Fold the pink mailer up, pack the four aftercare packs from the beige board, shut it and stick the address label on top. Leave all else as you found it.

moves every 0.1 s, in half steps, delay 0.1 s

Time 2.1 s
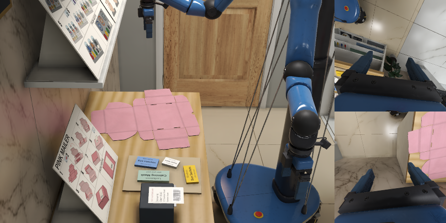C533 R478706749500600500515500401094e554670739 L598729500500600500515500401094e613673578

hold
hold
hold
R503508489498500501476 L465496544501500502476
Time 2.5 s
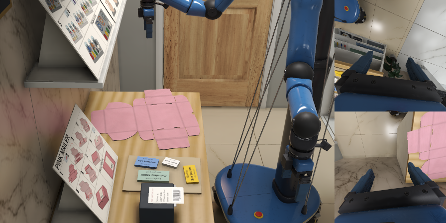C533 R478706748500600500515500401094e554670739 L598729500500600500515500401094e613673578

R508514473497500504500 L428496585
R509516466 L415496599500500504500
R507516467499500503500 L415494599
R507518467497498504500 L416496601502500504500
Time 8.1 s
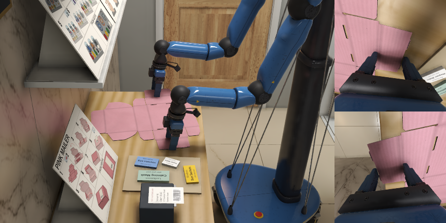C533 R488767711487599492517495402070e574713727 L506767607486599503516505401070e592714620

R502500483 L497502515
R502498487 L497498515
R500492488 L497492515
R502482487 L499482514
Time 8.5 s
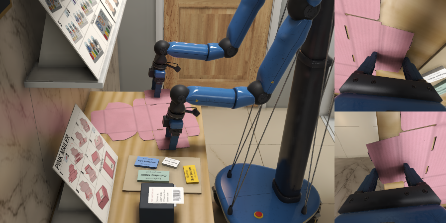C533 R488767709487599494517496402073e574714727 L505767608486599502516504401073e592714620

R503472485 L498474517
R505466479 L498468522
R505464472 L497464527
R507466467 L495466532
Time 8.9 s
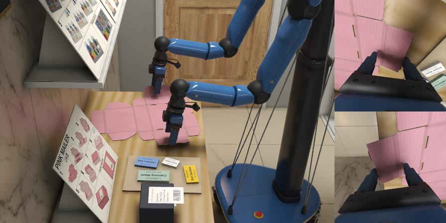C533 R488761708486599495517497402073e574713726 L505760609486599501516504401073e592714621

R507470462 L493470538
R508476457 L493476545
R508482452 L492482548
R507492455 L491490546
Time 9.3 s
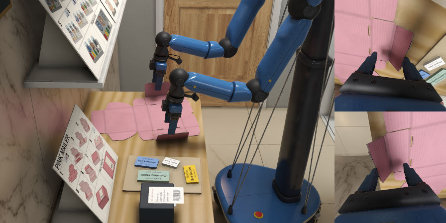C533 R490753701486599494518497402070e573713724 L504753616486599502516504401070e590713622

R503490464 L491490537
R504492475 L496492525
R498492488498500501500 L495492512501500502500
R470476498497500506500 L470476491499500507500
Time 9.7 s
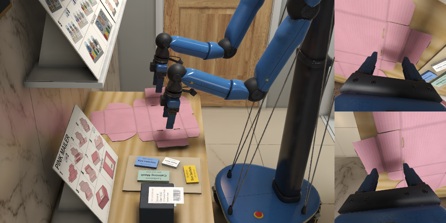C533 R490752694487599493517495402070e572712722 L502752623486599503516506401070e588713624

R431466503496500514500 L436466476498500513500
R395490491497498520500 L397490474497500520500
R372522474496500525500 L370522480497500527500
R366538464493500529500 L362538489496500530500
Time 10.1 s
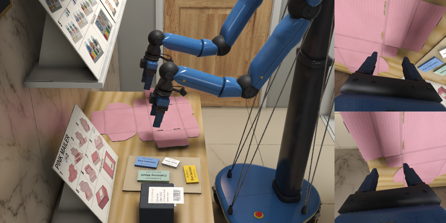C533 R469750692473596490518494402070e561706719 L482750618472596501515506401070e577707623

R374542462494500531500 L368544497496500530500
R398542464495500528500 L392542502495500528500
R420540466496500525500 L414540506496500525500
R435536469498500522500 L430536506496500523500
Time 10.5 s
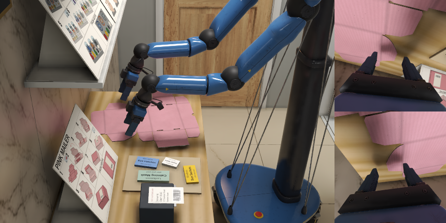C533 R447759685457589486519494402070e550699716 L459758618456590499514506401070e566700623

R463522482498500513500 L459522504
R489508492 L488508502
hold
hold
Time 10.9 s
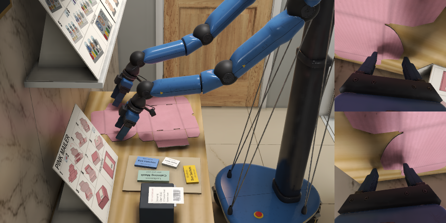C533 R440763681451586485520494402070e543692713 L451763619449586498514506401070e559694623

hold
hold
hold
hold
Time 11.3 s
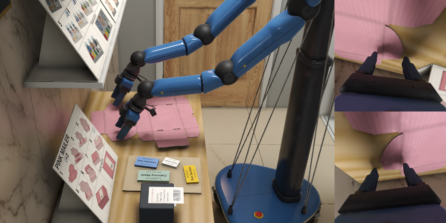C533 R441763681450586485520494402070e544692713 L451762619449586498514506401070e559694623

hold
R502498499 L502500499
hold
hold
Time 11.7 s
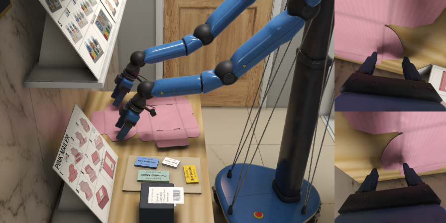C533 R441762681450586485520494402070e544692713 L452763619449586498514506401070e559694623

R528482510502500495500 L530482493502502495500
R557464521502500487500 L560464485502502487500
R575462529503500485500 L576460481503500485500
R588472541503500480500 L591472475503500480500
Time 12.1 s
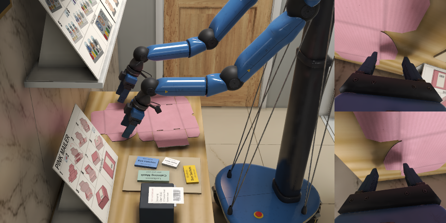C533 R451757685457589486519494402070e553700716 L462757616455589499514506401070e568701622

R600490554505500477500 L609488470502502478500
R608500568505502477500 L622498465503502476500
R610504576504502475500 L628504464503500476500
R607506574504500475500 L625506466503500476500
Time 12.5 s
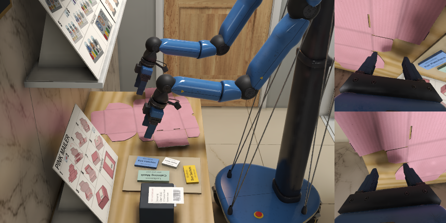C533 R474755699472596490518494402070e567710723 L488755609471596501514506401070e583710620

R599512564505500477500 L614512472503502476500
R579530544503502480500 L588530481503500480500
R555548525503500485500 L559548491502500487500
R526550511502500492500 L528548496501500493500
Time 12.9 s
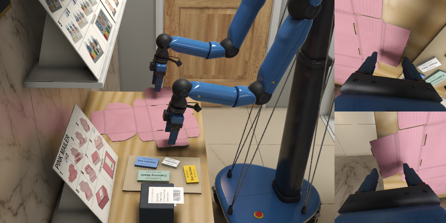C533 R491761709486599492517494402070e577714727 L507761605483599504514506401070e594715620

R507538501 L507538501
R503520489 L498520513
R504504482 L497504520
R503494485 L499492514
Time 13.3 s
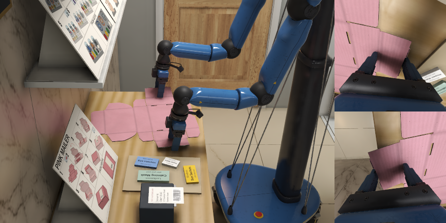C533 R492767708487599492516495401071e578715727 L508767606485599503514506401071e595715620

R503488489 L500486512
R504484486 L499484514
R505480484 L498482517
R504476477 L496476523
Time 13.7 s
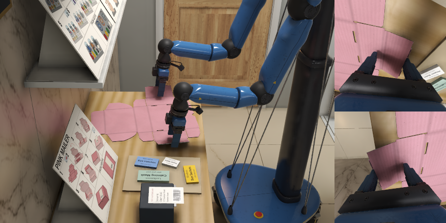C533 R492763706486599493516496401071e578715726 L508763608485599502515505401072e595715621

R505474472 L497474527
R505476468 L497476531
R505478468 L495480532
R505480463 L494482535
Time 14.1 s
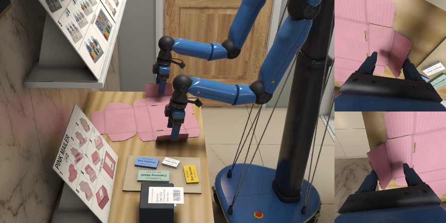C533 R493758701487599493516495401071e577714725 L507758613485599503515505401071e594715622

R507484462 L493486538
R506490465 L495490537
R504496470 L497494531
R504498477 L495498521
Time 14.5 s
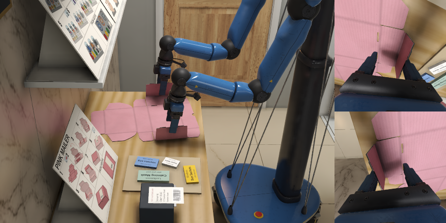C533 R494755693487599493516495401071e576714723 L506755621485599503515505401071e593714624

R502500492 L498498508
R497498520 L503496480
R492492543 L506492458
R488484550 L504484450
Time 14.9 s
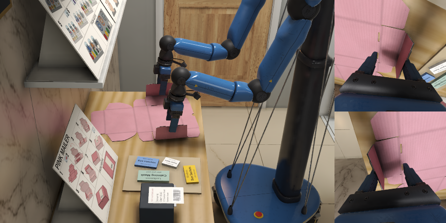C533 R494754696487599493516495402070e576714723 L506754618485599503514506401070e592714623

R475476541499500503500 L488478454501500502500
R432472510498500513500 L439474472500500512500
R393478476498500522500 L391478493495500521500
R378498453497500524500 L369496510496500525500
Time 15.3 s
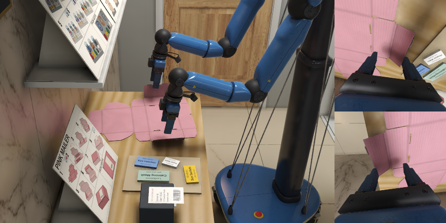C533 R484749700481598491517494402070e572712724 L497749611479598503514506401070e588712621

R378518439496500525500 L365518519497500527500
R384528438495500528500 L369530524497500527500
R393532442495500528500 L380534522497500527500
R409536454496500525500 L401536515497500524500
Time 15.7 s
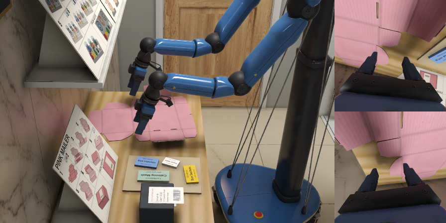C533 R454755686461591488518495402070e554701716 L465755616459591500513506401070e569702622

R424540466495500521500 L418540508497500520500
R437540473496500518500 L430538506496500518500
R461524483 L460522506498500513500
L489508504
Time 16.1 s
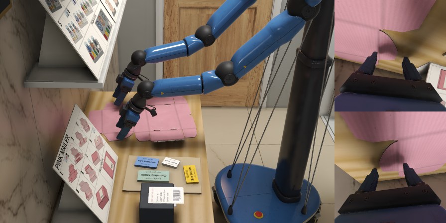C533 R441762680451586486519495402070e545693713 L451762617449586499512506401070e560694622

L501500502
hold
hold
hold
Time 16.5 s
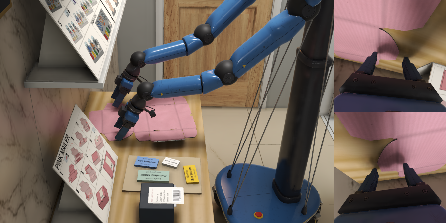C533 R441762680450586486519495402070e544691712 L451762617448585499512506401070e559693622

R490500503500502509500 L485502501499502507500
R483500507497504515500 L475502505498504513500
R491510505497502511500 L482508505499504510500
R498518501 L495516503
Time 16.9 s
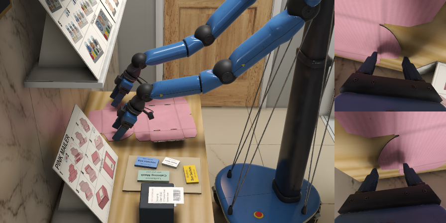C533 R439763681444582486517495402070e545693713 L447763618443582499509505401070e557692622

R501516497 L501516502
R501510493 L500508504
R503504485 L499504514
R505502479 L498502522
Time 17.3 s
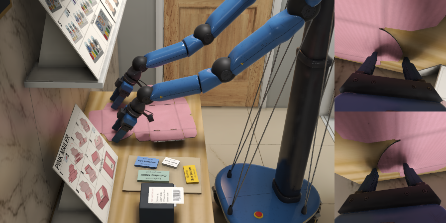C533 R439765679444581486517495402070e543691711 L447765619442582499509505401071e556690623

R502498483 L498502517
R500492491
R500480488 L499502510
R501470486
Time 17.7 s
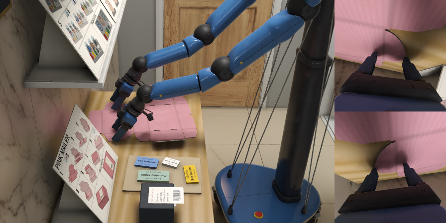C533 R439765678444582487517496402071e544691711 L447766620443582498510504401072e556690624

R503462476
R505460468
R506464456
R506472449
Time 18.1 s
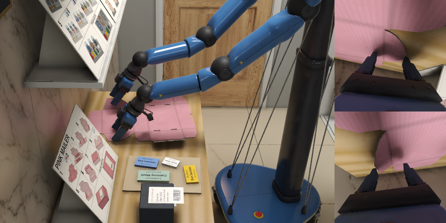C533 R440756674443581487517496402071e546693710 L447766620443582498510504401072e555690624

R507482451
R504488461
R503494473
R500494491497500499500 L501500502
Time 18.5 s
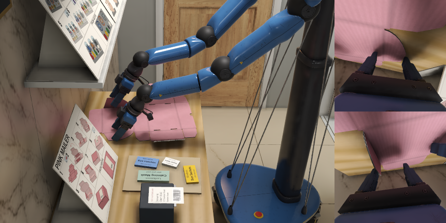C533 R441753665444581486517495402070e546691706 L447766621442582499509505401071e556690624

R495482521485504497500 L506486499
R491472546473508497500 L513470495500504500500
R493484558468504495500 L530460500502522504500
R495504557465500494500 L549458507501542506500
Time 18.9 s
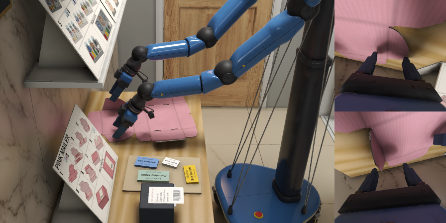C533 R440749671445580477514481403070e547694710 L449761621442582501506505400070e559694624

R496520550463500495500 L572458511502552508500
R494534542464500497500 L595456514502556508500
R496540530470500496500 L613460515502558508500
R499536507481500499500 L625468520502562508500
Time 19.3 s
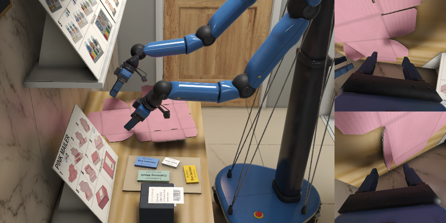C533 R438755681448573456512456411070e546696720 L467752623443578524467505406070e577707620

R504526482491500500500 L633480525503566510500
R507510467 L630494529503570510500
R506498465 L625506532502570508500
R504498477 L623518533504568507500
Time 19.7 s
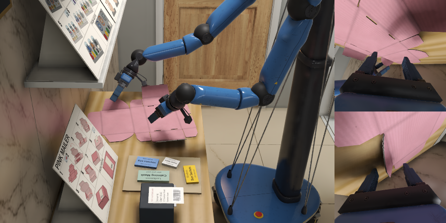C533 R439759677448570451512450414070e544694721 L495748629456574551426502433070e595715619

L623530537504568507500
L624542539502570508500
L610542538502562508500
L563526520502534504500
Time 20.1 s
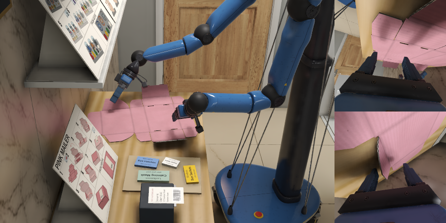C533 R439759675448571452512450414070e544694719 L521755637483571568403497478070e607718621

R500500500
hold
hold
hold
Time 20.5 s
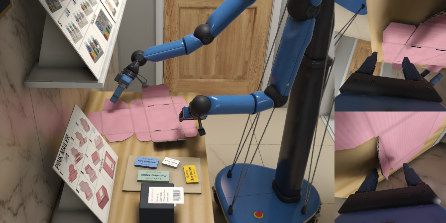C533 R439759675448571452512450414070e544694719 L526758639488571570401497487070e609718622

L501500502
R501498502
hold
hold
